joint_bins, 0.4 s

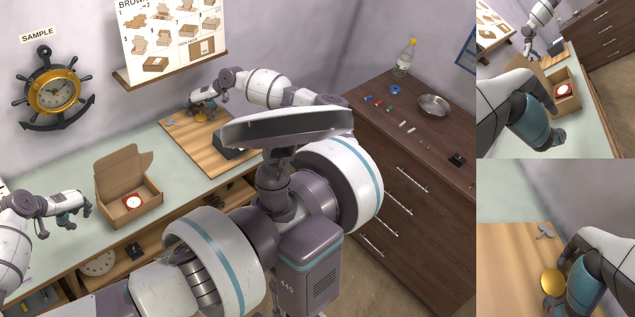R joints 75 49 -68 65 92 -46 -35, 835 -390 29, -1 -1 -100, 77 64 -1, 41, tips 22 16 146, 22 99 147, 8 55 93. L joints 58 69 -55 108 111 -52 -60, 577 275 124, 4 -17 -98, -21 96 -18, 16, tips 22 -33 153, 23 -83 154, 8 -55 93. Torso joints 516. Base. Camera -292 508 1367, 47 -49 -74, -63 -77 11

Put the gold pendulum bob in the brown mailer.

127 128 128 128 128 129 127 68 130 134 119 130 122 118 128 128 128 128 129 128 129 128 128 128 35 128 128 128 128 128 128 128 128 128 128 128 128 128
